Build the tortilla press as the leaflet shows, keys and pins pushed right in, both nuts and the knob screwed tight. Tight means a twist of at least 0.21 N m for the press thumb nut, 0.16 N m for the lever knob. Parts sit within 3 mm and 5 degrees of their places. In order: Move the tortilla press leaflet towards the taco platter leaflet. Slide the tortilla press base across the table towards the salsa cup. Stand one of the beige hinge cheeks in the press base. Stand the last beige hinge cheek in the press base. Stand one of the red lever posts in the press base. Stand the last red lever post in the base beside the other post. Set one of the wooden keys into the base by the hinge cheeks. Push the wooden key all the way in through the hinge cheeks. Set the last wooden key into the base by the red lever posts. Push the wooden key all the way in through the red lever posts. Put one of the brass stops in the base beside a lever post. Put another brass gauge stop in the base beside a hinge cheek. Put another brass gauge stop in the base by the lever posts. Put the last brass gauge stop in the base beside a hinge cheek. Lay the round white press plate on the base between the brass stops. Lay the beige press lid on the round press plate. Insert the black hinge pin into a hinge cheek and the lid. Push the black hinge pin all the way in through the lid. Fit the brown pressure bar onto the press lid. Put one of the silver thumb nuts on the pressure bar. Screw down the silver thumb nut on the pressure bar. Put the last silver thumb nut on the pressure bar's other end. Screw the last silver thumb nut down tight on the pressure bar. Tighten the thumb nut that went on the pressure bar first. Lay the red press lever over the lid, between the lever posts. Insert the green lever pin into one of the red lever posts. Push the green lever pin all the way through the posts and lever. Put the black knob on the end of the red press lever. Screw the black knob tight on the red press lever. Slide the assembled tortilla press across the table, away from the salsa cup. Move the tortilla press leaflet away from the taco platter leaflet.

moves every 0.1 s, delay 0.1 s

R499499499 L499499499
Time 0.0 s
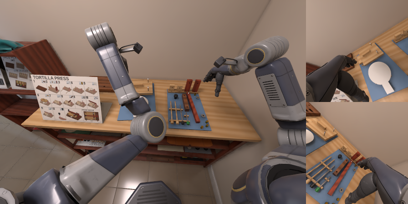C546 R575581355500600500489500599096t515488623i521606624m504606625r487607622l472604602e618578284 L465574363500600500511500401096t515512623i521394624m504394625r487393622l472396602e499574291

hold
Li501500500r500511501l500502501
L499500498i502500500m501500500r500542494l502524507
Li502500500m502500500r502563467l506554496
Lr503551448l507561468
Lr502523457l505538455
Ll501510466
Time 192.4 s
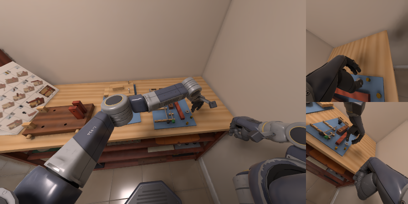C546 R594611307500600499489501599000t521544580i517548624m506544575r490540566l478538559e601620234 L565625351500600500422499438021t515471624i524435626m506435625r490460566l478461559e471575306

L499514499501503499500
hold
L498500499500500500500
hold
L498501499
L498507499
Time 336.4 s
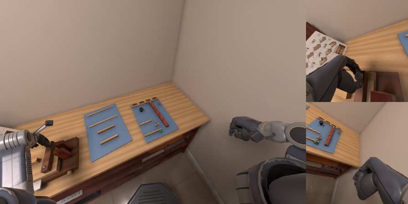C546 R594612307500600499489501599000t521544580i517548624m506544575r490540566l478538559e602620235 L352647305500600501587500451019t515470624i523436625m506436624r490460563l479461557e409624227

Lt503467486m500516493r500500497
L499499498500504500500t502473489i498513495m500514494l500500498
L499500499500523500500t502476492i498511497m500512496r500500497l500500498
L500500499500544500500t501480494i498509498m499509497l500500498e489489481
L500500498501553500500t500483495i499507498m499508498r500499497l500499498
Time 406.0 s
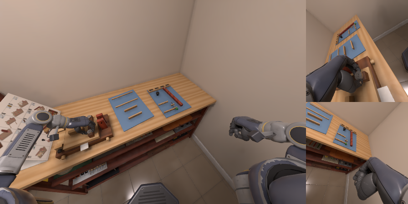C546 R594611307500600499489501599000t521544580i517548624m506544575r490540566l478538559e602620234 L403647326501600500414501449018t516469624i523434625m506437624r490457556l478458551e386598241

L501500499500531501500t501479493i498514496
L500500499500529500500t501477491i498515495m501509496
L500499499500518500500t500472488i498517494m501511495
Lt500469486i498519493m500512495
Lt499466484i498521492m500513494
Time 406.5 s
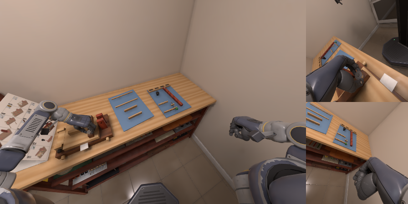C546 R594611307500600499489501599000t521544580i517548624m506544575r490540566l478538559e602620234 L402647326500600500400500491018t519469624i523434625m506438624r490457556l478458551e385594252

hold
L501499498500499500500t497469486i497518493m501511495
L501500498500491500500t496476491i497515495m500508497e498500491
L501500498500483500500t496484494i498510497m500505498
L500499498500486500500t500494498i500504499m500502499
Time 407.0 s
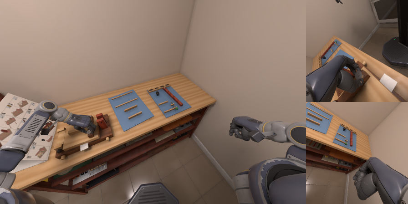C546 R594611307500600499489501599000t521544580i517548624m506544575r490540566l478538559e602620234 L403647325500600500402500481018t517469624i523434625m506437624r490457556l478458551e385595248

L500500499500494500500t503500500i501499500m500500499
L500500500500500500500t504501500i500498500m500499499
L500500500500503500500t503502500i500497500m500498500
Lt501503500i500496500m500497500
L500499499501496500500m500497500
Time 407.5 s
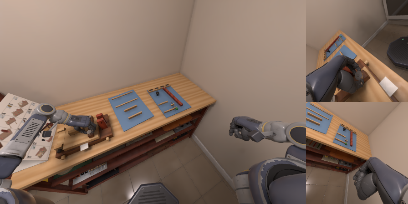C546 R594611307500600499489501599000t521544580i517548624m506544575r490540566l478538559e602620234 L402647326500600500403500475024t519472624i524431625m506435624r490457556l478458551e385596247

L501499498500477501500t499504500i500499500m500498500r500501502l500501501
L501499498500458501500t498503500i499501500m500498501r500502504l501502503e504515460
L501499498500450500500t497502500m501498501r501503505l501502506
L501499498501449499500r500501506l500500504
L501499499501451500500l500500502e512515467
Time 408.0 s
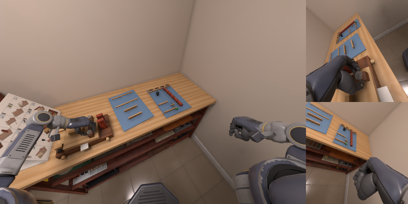C546 R594611307500600499489501599000t521544580i517548624m506544575r490540566l478538559e602620235 L403648325500600499436499423030t517476624i524430625m506431625r490459560l479460555e389604229

L501500499500453500500t499501500r500499503l500500502
L502500499500453500500r500500502
L502499499500453500500r500500502
L501499499500452500500m500500501l500500501
L500500499500450500500r500501501
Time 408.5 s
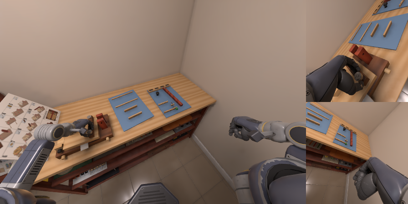C546 R594611307500600499489501599000t521544580i517548624m506544575r490540566l478538559e602620235 L403647325500600500520500402031t516476624i523430625m507430625r490459565l478460558e399615225

L500500499500462500500r500501501
L500500499500482501500m500501500l501501501
L499501498499496501500t499496500i500505500m500506500
L499500498499502500500
Li500505500
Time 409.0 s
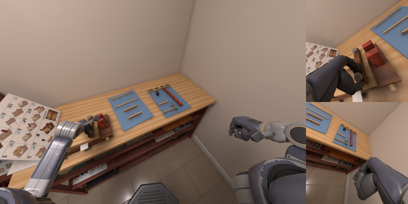C546 R594612307500600499489501599000t521544580i517548624m506544575r490540566l478538559e602620234 L403647325500600501560501420029t515476624i524431625m507432626r490460566l479461559e404621230

L500500499499499500500t500500501m500501499
Lt501490498i499505499m499506498r500500499l500500499
L500500499500499500500t502481494i499508497m499510496r500500497l501500497
Lt502484495m499509497
Lt502484495r500500497l501499497
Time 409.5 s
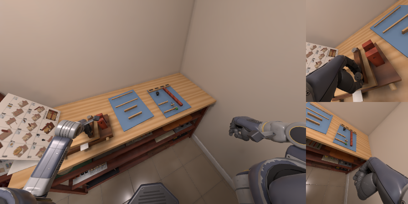C546 R594611307500600499489501599000t521544580i517548624m506544575r490540566l478538559e602620234 L403647325500600500560500420020t515472624i523437625m506437625r490460564l479461557e404620230

Lt502482494i499509497m500511496r500500497l501500498
Lt503475491i498513496m500514494r500500497l500500498
Lt503473490i498514496m500514494r500500497l500500498
L500499499500506500500t503472490m499515494r500500497l500500498e495496496
L500499499500516500500t504471489i498514495l500499498
L500499498500522500500t504470488r500499498l500499498
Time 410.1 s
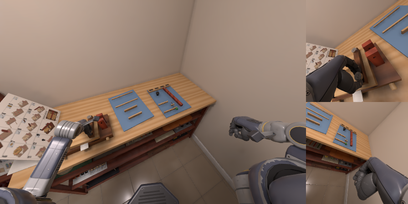C546 R594611307500600499489501599000t521544580i517548624m506544575r490540566l478538559e602620234 L403647325500600500554500416018t515471624i524437625m505438625r490461559l479460553e402619228

L499499498500524500500t502469487i498515494m500514493e486486487
L499499499500525500500i497516494r500499499l500499499
L500499499501524500500t498469487i497518494m501514493r500499499
L500499499501524499500t497466484i497519492m501515492l500499499
L500499500500524499500t495466484i497520492r499499499
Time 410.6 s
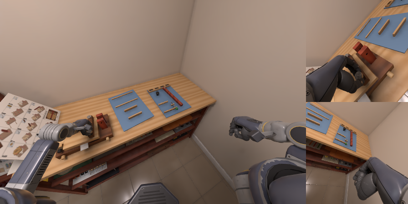C546 R594611307500600499489501599000t521544580i517548624m506544575r490540566l478538559e602620235 L403647325500600500512500401016t523469623i524436625m505441624r490459557l478459551e395611223

L501499500500518500500t492466484m500514493r499499499
L502499499501509500500t489466484m499512494r499499499e494492500
hold
L502498499500501500500t486466484m500510495r500499499
hold
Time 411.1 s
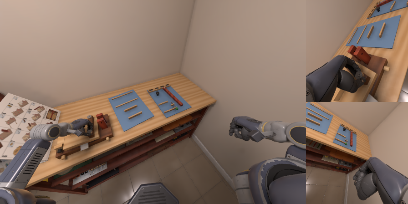C546 R594611307500600499489501599000t521544580i517548624m506544575r490540566l478538559e602620235 L402647325500600501492501400014t526469623i523436625m505443624r490458556l478458551e393607223

Lt485467484i498521492m501511494r500499500
L502499499500491500500t482472488i499515495m500508496
L503499498499477500500t485478491i499512496m500505497
L503499499500478500500t494489497i499506498m500503498
Lt506500500i499500500m501502500
